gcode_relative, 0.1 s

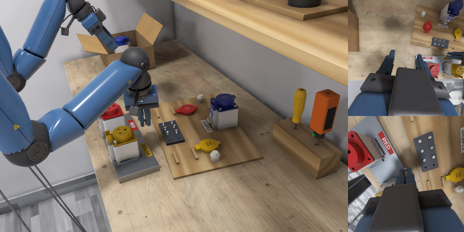R 454 6 92, 8 23 -97, 96 -29 1, 8. L 440 279 258, 52 -7 -85, -14 -99 0, 58. Base. Camera 264 -786 614, 28 79 -54, 92 -38 -7

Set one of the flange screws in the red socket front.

T1 G91 G1 X-18.2 Y10.0 Z8.5 A0.0 B0.0 C0.0 S6.9
